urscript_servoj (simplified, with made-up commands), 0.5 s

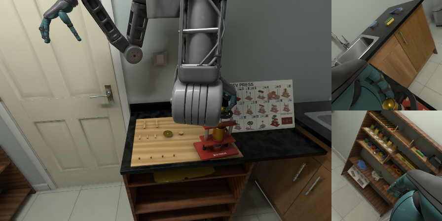R joints 9 11 -9 144 6 -115 16, 412 -206 1402, 0 0 -100, 100 0 0, 96, tips 15 -12 123, 21 106 124, 4 106 125, -13 107 122. L joints 13 21 -128 121 35 -96 -89, -183 128 1122, 0 0 -100, 80 -60 0, 17, tips 16 -30 124, 24 -62 125, 6 -63 125, -10 -43 56. Torso joints 746. Base. Camera 250 593 1465, -28 -81 -51, -94 34 -2
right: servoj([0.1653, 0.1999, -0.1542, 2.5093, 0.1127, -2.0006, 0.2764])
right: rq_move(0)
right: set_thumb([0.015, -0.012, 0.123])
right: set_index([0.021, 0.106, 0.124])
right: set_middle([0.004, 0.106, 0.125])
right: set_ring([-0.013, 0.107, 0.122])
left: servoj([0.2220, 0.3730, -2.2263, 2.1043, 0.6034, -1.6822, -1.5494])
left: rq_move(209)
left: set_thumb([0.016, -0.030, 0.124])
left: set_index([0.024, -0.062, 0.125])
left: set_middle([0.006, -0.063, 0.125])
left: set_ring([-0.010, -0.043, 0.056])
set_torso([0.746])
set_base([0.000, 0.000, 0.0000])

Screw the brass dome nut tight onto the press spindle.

right: servoj([0.1652, 0.1993, -0.1532, 2.5092, 0.1138, -2.0001, 0.2763])
left: servoj([0.2315, 0.0446, -2.4507, 1.9204, 0.7232, -1.9923, -1.9182])
left: rq_move(248)
left: set_thumb([0.015, -0.053, 0.116])
left: set_index([0.022, -0.053, 0.122])
left: set_middle([0.006, -0.053, 0.120])
set_base([0.000, 0.000, 0.0001])
